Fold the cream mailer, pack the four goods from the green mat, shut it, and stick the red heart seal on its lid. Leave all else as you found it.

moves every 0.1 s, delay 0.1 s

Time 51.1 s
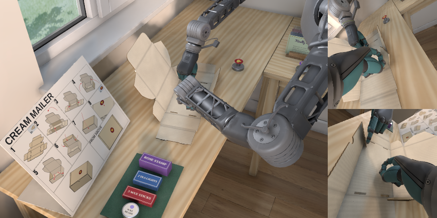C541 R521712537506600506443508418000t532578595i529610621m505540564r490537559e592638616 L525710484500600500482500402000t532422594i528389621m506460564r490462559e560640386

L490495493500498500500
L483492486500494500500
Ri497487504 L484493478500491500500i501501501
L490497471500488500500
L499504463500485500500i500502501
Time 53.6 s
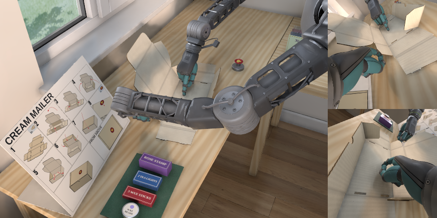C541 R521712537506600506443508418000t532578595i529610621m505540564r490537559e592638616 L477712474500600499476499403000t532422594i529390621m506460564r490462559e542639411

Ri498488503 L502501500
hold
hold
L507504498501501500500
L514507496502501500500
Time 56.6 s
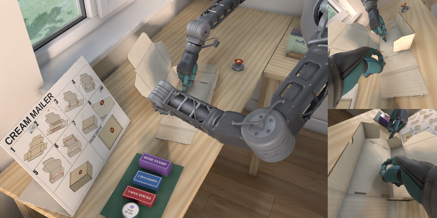C541 R521711537507599508443510419000t532578595i527605623m505540564r490537559e591638616 L503703474501600498502498400000t532422594i529390621m506460564r490462559e557635384

R512470509500504500500i499492502 L528471509493487499500
R519461517498505501500i502506498 L522480528494489499500e492495505
R526461522497506501500i502510497 L515491543494492499500
R536471526497506502500i502511497 L509502547496496499500
R546484529497505502500 L506509542497499500500
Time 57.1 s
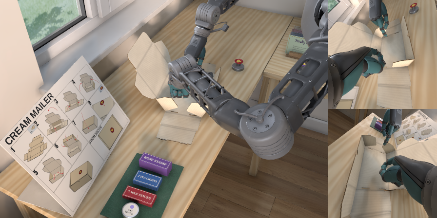C541 R530695544506600504436507423000t532578595i528606623m505540564r490537559e600631625 L512694486503599488518488402000t532422594i529390621m506460564r490462559e554633386

R553495529497504501500 L504516529499502500500
R554498529498504501500 L502519519500504500500
R552500531497503500500 L499522513500505500500
R551501531495501500500 L499522512501505500500
R546510527496501500500 L499521512501504500500
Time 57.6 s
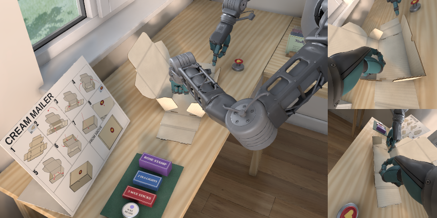C541 R557693560503600499431502428000t532578595i529610622m505540564r490537559e628614637 L513703499503599486513486402000t532422594i529390621m506460564r490462559e549640399

R539521518498502501500 L499521511501504500500
R523531505500503501500 L499519506500504501500
R507534496502503501500 L499517502500503501500
R493532490 L500515498
R486527489 L500514495i499500501
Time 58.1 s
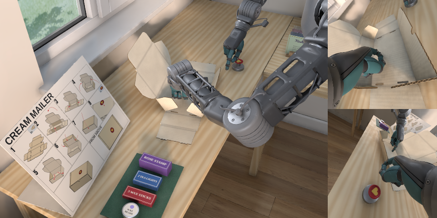C541 R569707564501600497428499430000t532578595i529610622m505540564r490537559e636609638 L513712503501599489506489401000t532422594i530390621m506460564r490462559e549644405

R489517492501500500500 L501515494i498501501
Li497502501
Li496504502
hold
Li495505502
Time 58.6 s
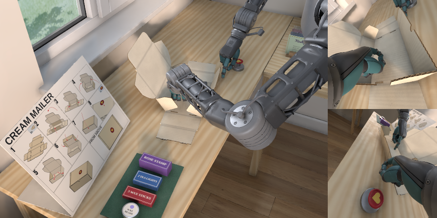C541 R566711562501600498428500430000t532578595i529610622m505540564r490537559e633615637 L512713502501600493506492400000t532422594i531387620m506460564r490462559e550644403

Li495505502
R501500502 Li495506503
R501499504 Li495506503
Li494507503
hold
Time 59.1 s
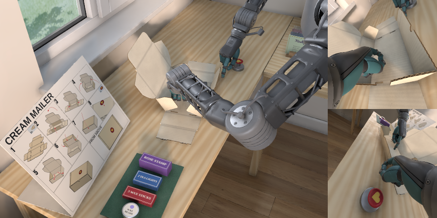C541 R566711562501600498428500430000t532578595i529610622m505540564r490537559e633614637 L512713502501600493505493400000t532422594i530388621m506460564r490462559e550645403

hold
hold
R495502505
R489503508501500500500 Li494507502
R484501511501499500500
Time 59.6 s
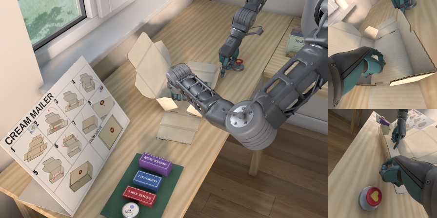C541 R564712563501600498428500430000t532578595i529610622m505540564r490537559e633614637 L513713502501600493505493400000t532422594i529388621m506460564r490462559e550645403

R481498511501497500500 Li494508502
R473496510500493500500
R467494506500490500500e477504499 Li495508503
R466491498500488500500 Li495509503
R470489491500488501500i500501499
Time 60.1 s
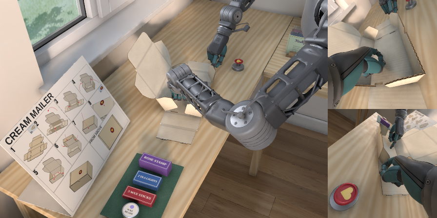C541 R550709567501600500439500421000t532578595i529609622m505540564r490537559e623617636 L513713502501600493505493400000t532422594i529389621m506460564r490462559e550645403

R475491483499488500500
R479494479500488500500 Li495509504
R485497475500489500500 Li495510504
R491501475500490500500 Li495509504
R496504477500490500500i500503499 L501512496
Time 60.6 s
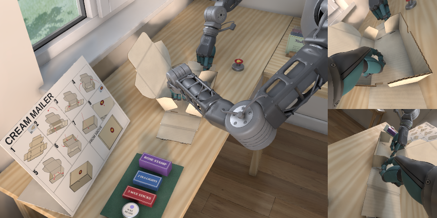C541 R540707557501600499455500411000t532578595i529608622m505540564r490537559e613622633 L513713503501600493505493400000t532422594i529390621m506460564r490462559e550645403

R501505479500491500500
R506506483500495500500i500503499 Li495508502
R509506487i500503499 Li495507502
R507504493
R503501499 Li495509503
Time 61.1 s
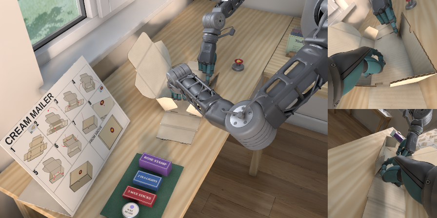C541 R542709548501600500464500407000t532578595i528611621m505540564r490537559e607627629 L513713503501600493505493400000t532422594i529390621m506460564r490462559e550645403

R496496510500502500500
R493493520500504500500i501500500
R496493527500508500500i501499500
R504496530500511500500i501498501 Li494510503
R516501534500514500500
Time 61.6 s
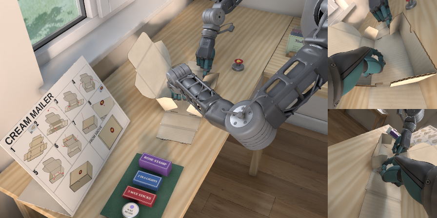C541 R540707556501600499456500410000t532578595i529611621m505540564r490537559e610624631 L513713503501600493505493400000t532422594i529390621m506460564r490462559e550645403

R523506538500513500500
R513506539499502500500
R496502538499490501500
R485498537498483501500
R488499546499483501500
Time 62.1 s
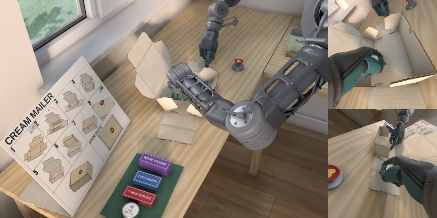C541 R544708575500600498453498412000t532578595i529610621m505540564r490537559e622617636 L513713503501600493505493400000t532422594i528390621m506460564r490462559e550645403

R495502554500486500500e496498500 Li495509503
R500508553501490499500e497498500
R501512544502493500500
R501516525502496500500
R501516509
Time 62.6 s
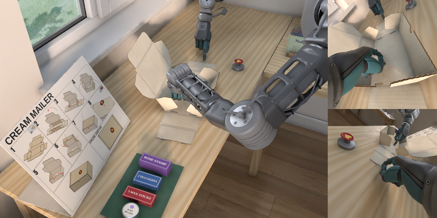C541 R541712599501600499472499404000t532578595i529610621m505540564r490537559e620617636 L513713503501600493505493400000t532422594i529390621m506460564r490462559e550645403

R500511500
hold
Ri499498501 Li495509503
Ri498498501
hold
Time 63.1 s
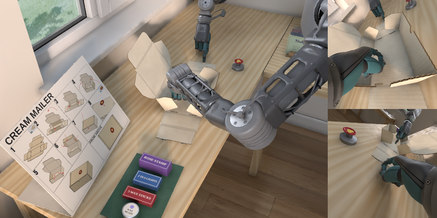C541 R541715600501600498472498404000t532578595i530611621m505540564r490537559e619619635 L513713503501600493505493400000t532422594i529390621m506460564r490462559e550645403

R499501495i498498501
R497500490i498497501
R497500488 Li496509503
R498501490
R499502493i499501499
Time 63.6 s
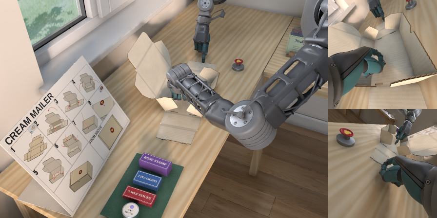C541 R540714597501600498472499404000t532578595i528606623m505540564r490537559e618620635 L513713503501600493505493400000t532422594i529391622m506460564r490462559e550645403

Ri499503499
hold
Ri500507498 Li495507502
Ri500508497
R500502496i500509497
